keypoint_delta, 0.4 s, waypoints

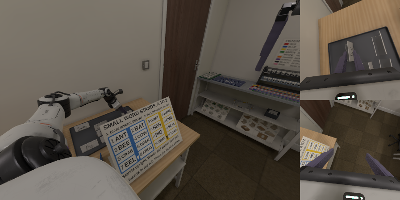R 348 66 259, 27 91 31, 75 0 -66, 128. L -206 520 730, 30 85 43, 59 19 -79, 24. Base. Camera 587, 0 50 87, 100 0 0

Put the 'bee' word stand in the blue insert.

R500500500 L512531515500500501500500501 B500500500
